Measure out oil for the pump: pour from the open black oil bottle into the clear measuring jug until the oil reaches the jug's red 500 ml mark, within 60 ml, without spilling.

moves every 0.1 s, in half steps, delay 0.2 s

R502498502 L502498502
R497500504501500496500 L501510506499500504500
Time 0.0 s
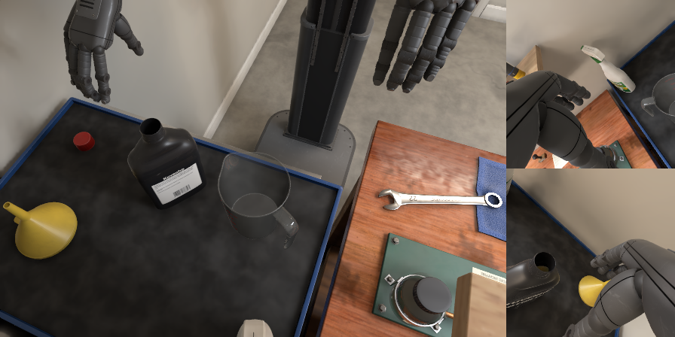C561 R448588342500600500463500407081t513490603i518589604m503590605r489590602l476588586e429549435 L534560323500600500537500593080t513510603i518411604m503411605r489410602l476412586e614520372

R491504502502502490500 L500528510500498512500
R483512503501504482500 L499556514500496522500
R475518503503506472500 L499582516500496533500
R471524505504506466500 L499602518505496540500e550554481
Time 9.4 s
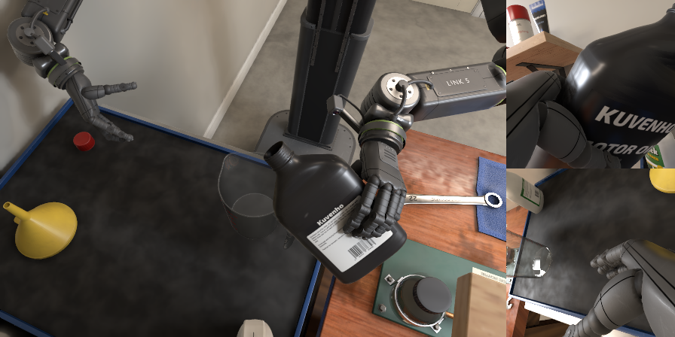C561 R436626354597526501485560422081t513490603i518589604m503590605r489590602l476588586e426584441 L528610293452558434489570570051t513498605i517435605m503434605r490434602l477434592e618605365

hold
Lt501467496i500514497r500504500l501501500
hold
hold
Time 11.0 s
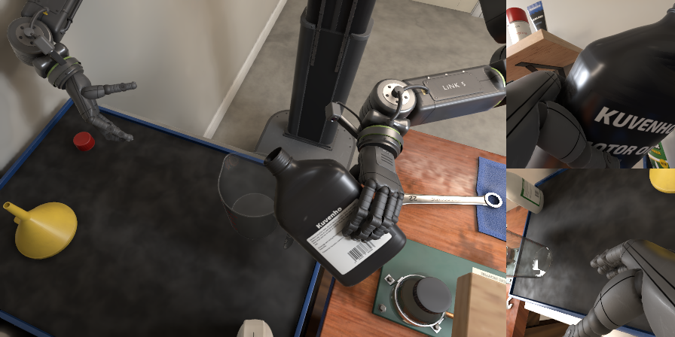C561 R436626354597526501485560422081t513490603i518589604m503590605r489590602l476588586e426584441 L528611293455558432493574567051t512498605i517435605m503434605r489435602l477434591e618605365

L513486498479500472500
L510486500481500474500
L508486500482500476500t502463494i500517496m500509498l500503500
L506486501484500479500e500486492
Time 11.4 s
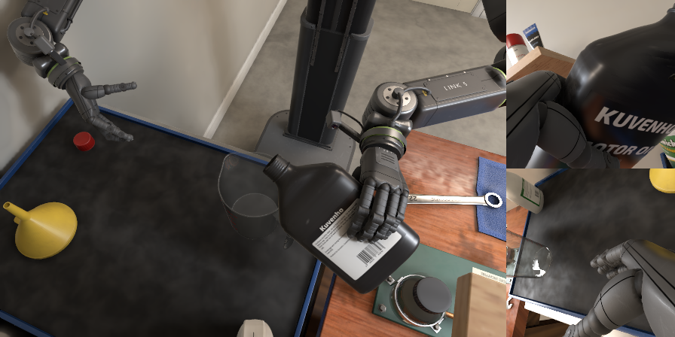C561 R436626354597526501485560422081t513490603i518589604m503590605r489590602l476588586e426584441 L530610291465556425505581558051t512499605i517435605m503435605r489435602l477434591e619604365

L504486503485500481500
L503486505487500483500
L501488504488500486500
L501490504490500488500
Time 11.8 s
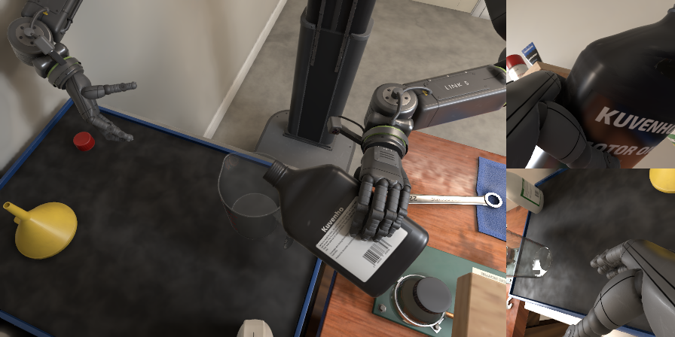C561 R436626354597526501485560422081t513490603i518589604m503590605r489590602l476588586e426584441 L531608291471553420515585551051t513499605i518436605m503435605r489435602l477435591e619602364

hold
hold
L503494505
hold
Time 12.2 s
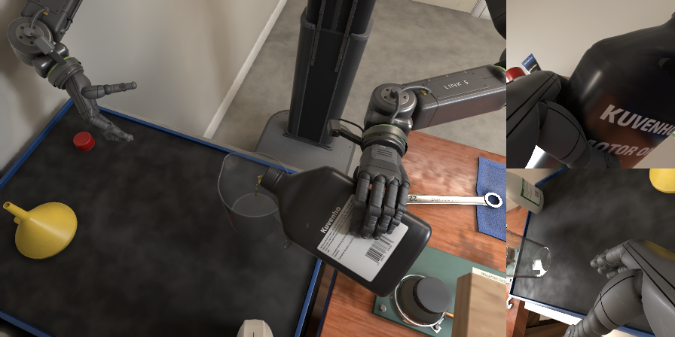C561 R436626354597526501485560422081t513490603i518589604m503590605r489590602l476588586e426584441 L531608291474551418520586548051t513499605i518436605m503436605r489435602l477435591e619601364

hold
hold
hold
R503496505
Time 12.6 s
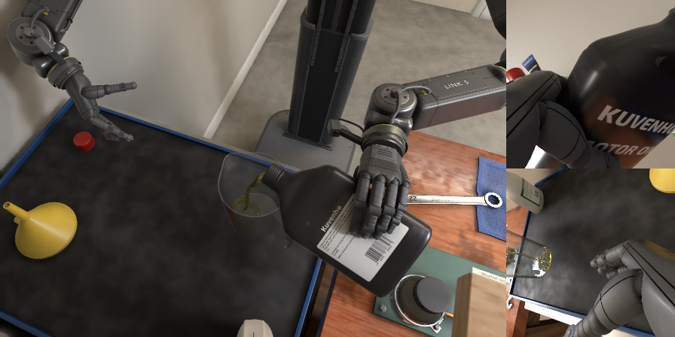C561 R436626354597526501485560422081t513490603i518589604m503590605r489590602l476588586e426584441 L531608291474551418520586547050t513499605i518436605m503436605r489436602l477435591e619601364

hold
hold
hold
hold
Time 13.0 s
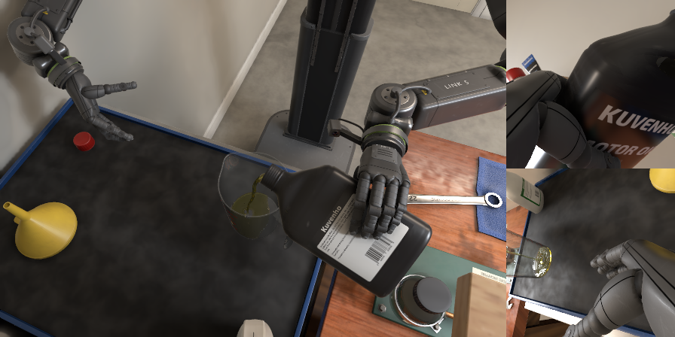C561 R436626354597526501485560422081t513490603i518589604m503590605r489590602l476588586e426584441 L531608291474551418520586548050t513499605i518436605m503436605r489436602l477435591e619601364

hold
hold
L501494504498500500500
hold
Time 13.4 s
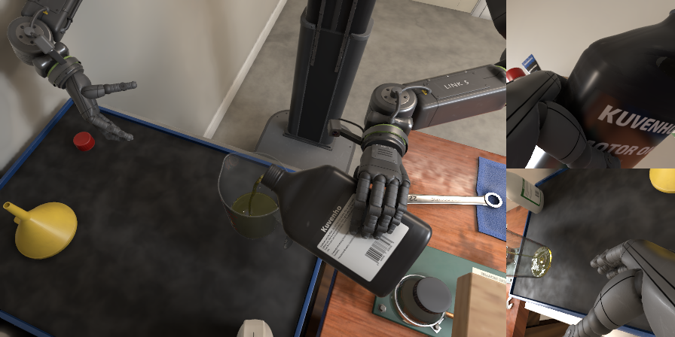C561 R436626354597526501485560422081t513490603i518589604m503590605r489590602l476588586e426584441 L531608291474551418520586548050t513499605i518436605m503436605r489436602l477435591e619601364

L501494504498500498500
hold
L503494505498500498500
hold
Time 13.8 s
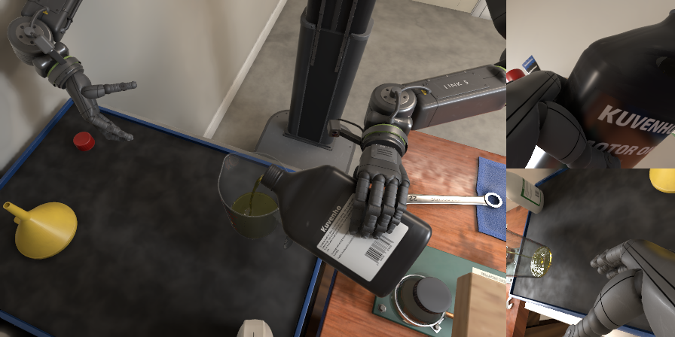C561 R436626354597526501485560422081t513490603i518589604m503590605r489590602l476588586e426584441 L531607291475551418521586547050t513499605i518436605m503436605r489436602l477435591e619601363

L503492505
L501492504498500500500
hold
L501494504498500500500
